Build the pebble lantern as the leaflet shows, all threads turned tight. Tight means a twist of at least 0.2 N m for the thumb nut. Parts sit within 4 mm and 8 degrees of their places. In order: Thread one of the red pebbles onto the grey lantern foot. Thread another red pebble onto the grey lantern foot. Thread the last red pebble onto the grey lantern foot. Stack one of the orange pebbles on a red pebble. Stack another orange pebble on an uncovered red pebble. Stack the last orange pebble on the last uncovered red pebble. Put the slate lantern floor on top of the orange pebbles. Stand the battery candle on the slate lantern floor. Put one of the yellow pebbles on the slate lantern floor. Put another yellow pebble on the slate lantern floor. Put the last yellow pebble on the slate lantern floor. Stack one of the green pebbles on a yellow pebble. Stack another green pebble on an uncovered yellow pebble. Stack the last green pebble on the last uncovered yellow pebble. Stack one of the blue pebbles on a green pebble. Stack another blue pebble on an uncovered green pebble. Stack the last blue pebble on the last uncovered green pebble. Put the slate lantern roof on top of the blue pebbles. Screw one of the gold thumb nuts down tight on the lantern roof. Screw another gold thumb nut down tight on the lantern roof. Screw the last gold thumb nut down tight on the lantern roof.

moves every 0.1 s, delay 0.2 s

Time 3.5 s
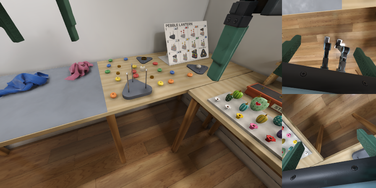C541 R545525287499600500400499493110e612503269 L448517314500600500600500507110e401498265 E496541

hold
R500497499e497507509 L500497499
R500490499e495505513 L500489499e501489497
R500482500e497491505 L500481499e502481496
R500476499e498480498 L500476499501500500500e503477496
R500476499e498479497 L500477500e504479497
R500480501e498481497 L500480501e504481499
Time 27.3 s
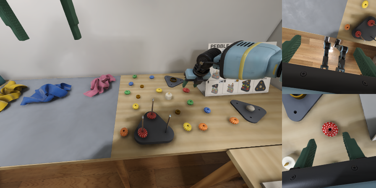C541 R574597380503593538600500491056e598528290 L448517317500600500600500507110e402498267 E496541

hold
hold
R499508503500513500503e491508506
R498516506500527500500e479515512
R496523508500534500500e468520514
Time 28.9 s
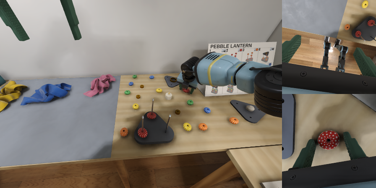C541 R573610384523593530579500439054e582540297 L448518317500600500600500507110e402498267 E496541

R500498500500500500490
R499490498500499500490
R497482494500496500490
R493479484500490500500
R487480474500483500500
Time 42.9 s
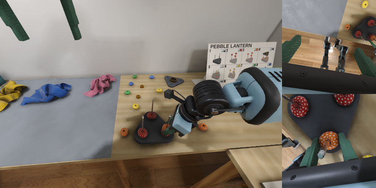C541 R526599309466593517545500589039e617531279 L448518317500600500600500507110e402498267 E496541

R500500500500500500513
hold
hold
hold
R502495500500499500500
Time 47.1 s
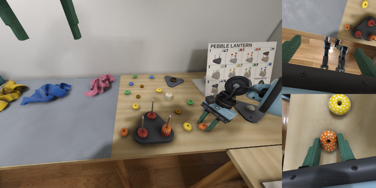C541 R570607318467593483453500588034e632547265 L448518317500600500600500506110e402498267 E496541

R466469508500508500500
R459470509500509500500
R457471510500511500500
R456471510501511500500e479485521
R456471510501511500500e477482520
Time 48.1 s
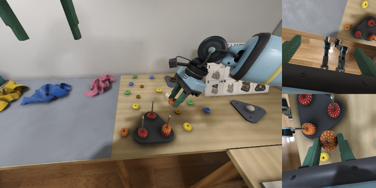C541 R528575327463593495487500599034e610532284 L448518317500600500600500507110e402498267 E496541

R486491503
R495496501500501501500
hold
R500500500500500500500
hold
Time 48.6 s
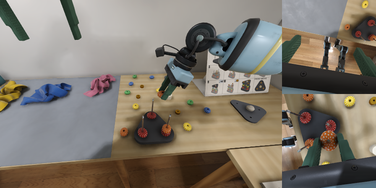C541 R521571329462593497493500600034e605529287 L448517317500600500600500507110e402498267 E496541

R495501500
R486501500
R482501500
R483502500
R488503500
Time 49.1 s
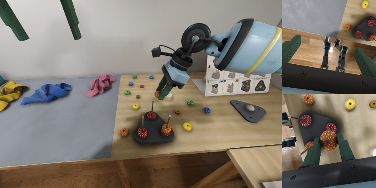C541 R516571329463593497493500600034e601529289 L448517317500600500600500507110e402498267 E496541

R493505499
R497507500
R499508500
R500509500e500500500
R500509500
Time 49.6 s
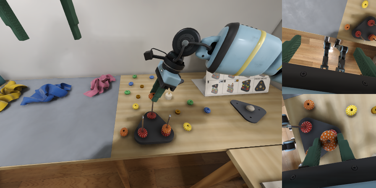C541 R513574329462593497493500600034e598531290 L448517317500600500600500507110e402498267 E496541

R500513500
R500520500
R500527500
R500532500
R500535500
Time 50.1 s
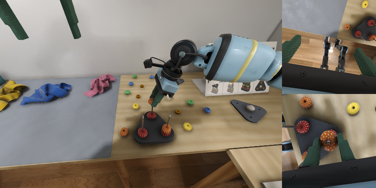C541 R512583329462593497493500600034e599534291 L448517317500600500600500507110e402498267 E496541

R500533500
R500525500
R500516500
R500507500
hold
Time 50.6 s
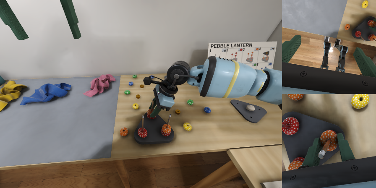C541 R512598329462593497493500600034e599542291 L448517317500600500600500507110e402498267 E496541

hold
hold
R501501500500500499513
hold
R500501500500500500500
hold
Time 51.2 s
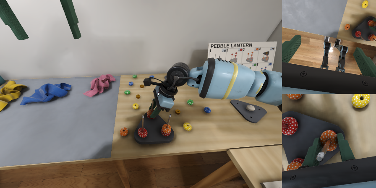C541 R513599329463593498493500600039e599542291 L448517317500600500600500507110e402498267 E496541

R499495500500501500500
R498486500500503500500e499490500
R492476502500509500500e495483501
R482468504500520500500e490477502
R475467503501529500500e484473503
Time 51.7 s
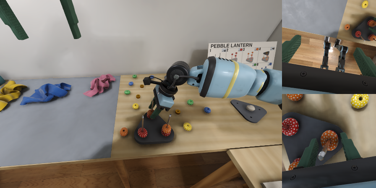C541 R512595329463593499497500600047e598538291 L448517317500600500600500507110e402498267 E496541

R472473500501534500500e480472503
R472479495500537500500e475472503
R475488486500536500500e474475502
R477493479501535501500e473477501
R480498475501534501500e471478500
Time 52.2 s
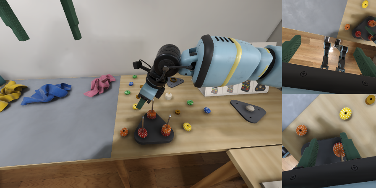C541 R498581328469593520554500584047e586523293 L448518317500600500600500507110e402498267 E496540

R481502471500534501500e465480500
R481508469500535500500e460485500
R481513469500537500500e453488499
R483522475500536501500
R487530485500533501500
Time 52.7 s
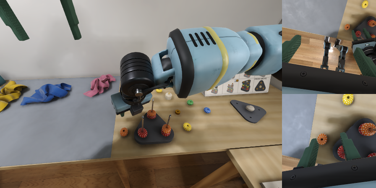C541 R487582313488593536594499534047e565514293 L448517317500600500600500507110e402498267 E496541

R492531494500526501500
R497524502500515500500
R500514504500507500500
hold
R500501500
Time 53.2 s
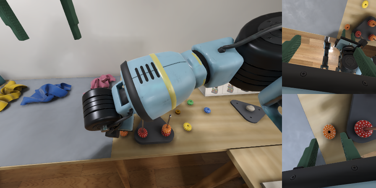C541 R482596308505593537599500489047e551520294 L448517317500600500600500507110e402498267 E496541

hold
R500500500500500500503
R500505502500498500500
R500513505499495500500
R501520507499493500500
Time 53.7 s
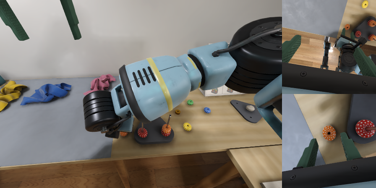C541 R482597308505592538599500488050e551520294 L448517317500600500600500507110e402498267 E496541

R501524507500493500500e500511503
R500523505500495500500
R499517502
R500510500500499500500
hold
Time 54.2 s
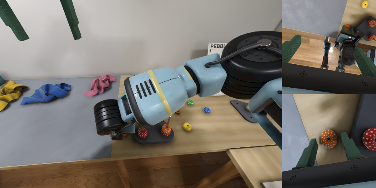C541 R482608311501593537600499498050e551526296 L448517317500600500600500507110e402498267 E496541

hold
R500500500500500500460
R500500500500500500460
R500500500500500500460
hold
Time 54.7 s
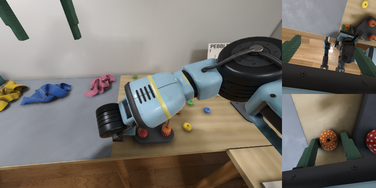C541 R482610311501593537600500499035e551527296 L448517317500600500600500507110e402498267 E496541

hold
R501496495
R501489488500499500500
R505480479500496500500
R511474469500493500500
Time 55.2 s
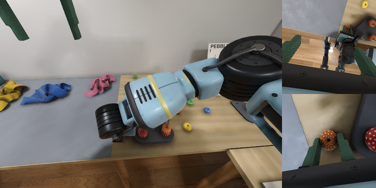C541 R482608309501593537600500500034e552525296 L448517317500600500600500507110e402498267 E496541

R517466469500489500500
R522457477500485500500e534469491
R525452484499483500500e543468488
R526451488499482500500e548474486
R528454496499480499500e554483485
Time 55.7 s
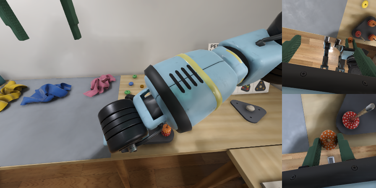C541 R492587295491593537597500522034e567511292 L448517317500600500600500507110e402498267 E496541

R531460506499479499500e559497486
R527474513500482500500e550513492
R519491518500487500500e533520498
R510501515500493499500e517515501
hold
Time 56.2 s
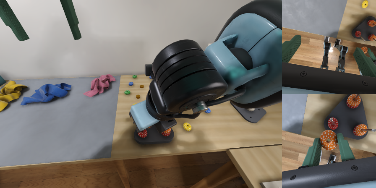C541 R506570298480593532584500554034e593512286 L448517317500600500600500507110e402498267 E496541

hold
R500501500500500500500
hold
hold
R496500504
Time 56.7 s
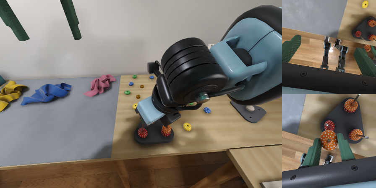C541 R507571300480593531583500555034e595513287 L448518317500600500600500507110e402498267 E496541

R491500511
R490501514
R491502513500499500500
R493503509
R496504505
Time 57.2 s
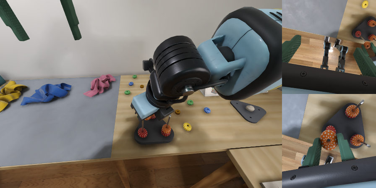C541 R503572305480593531583500556034e591515288 L448518317500600500600500507110e402498267 E496541

R498506502
R500508501
R500509500
R500510500
R500514500
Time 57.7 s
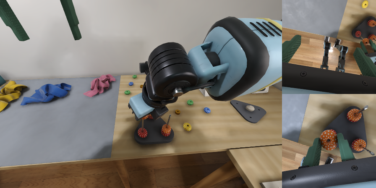C541 R502575307479593531583500556034e590517290 L448518317500600500600500507110e402498267 E496541

R500520500e499507503
R500527500e498510504
R500533500e498516506
R500535500e498520507
R500533500e497519506
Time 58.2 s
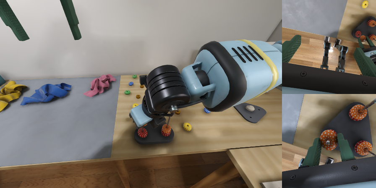C541 R502588307479593531583500556034e589522292 L448517317500600500600500507110e402498267 E496541

R500525500e498514504
R500514499e499507502
R500505499e500503501
Le500501500
Re500500500
